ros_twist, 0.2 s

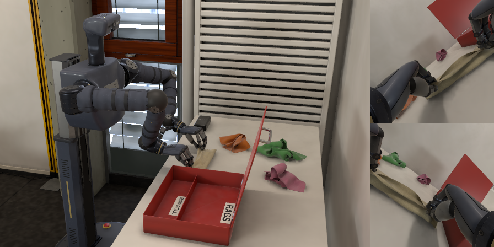R 480 22 843, 60 6 -80, 80 7 60, 0, tips 15 36 125, 23 47 125, 4 47 125, -12 47 122, -28 49 110. L 474 210 841, 59 -12 -80, -78 16 -60, 0, tips 14 -36 125, 21 -49 125, 4 -47 126, -13 -47 122, -28 -49 109. Base. Camera 1031 -1624 1747, -31 87 -38, 94 33 0

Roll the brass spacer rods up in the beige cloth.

right_twist: {linear: {x: -0.012, y: -0.002, z: -0.009}, angular: {x: -0.04, y: -0.07, z: -0.04}}
right_gripper: {position: 0.000}
right_thumb: {thumb_x: 0.000, thumb_y: 0.000, thumb_z: 0.000}
right_index: {index_x: 0.000, index_y: 0.000, index_z: 0.000}
right_middle: {middle_x: 0.000, middle_y: 0.000, middle_z: 0.000}
right_ring: {ring_x: 0.000, ring_y: 0.000, ring_z: 0.000}
right_little: {little_x: 0.000, little_y: 0.000, little_z: 0.000}
left_twist: {linear: {x: -0.006, y: -0.003, z: -0.007}, angular: {x: -0.01, y: -0.03, z: 0.00}}
left_gripper: {position: 0.000}
left_thumb: {thumb_x: 0.000, thumb_y: 0.000, thumb_z: 0.000}
left_index: {index_x: 0.000, index_y: 0.000, index_z: 0.000}
left_middle: {middle_x: 0.000, middle_y: 0.000, middle_z: 0.000}
left_ring: {ring_x: 0.000, ring_y: 0.000, ring_z: 0.000}
left_little: {little_x: 0.000, little_y: 0.000, little_z: 0.000}
cmd_vel: {linear: {x: 0.000, y: 0.000}, angular: {z: 0.00}}
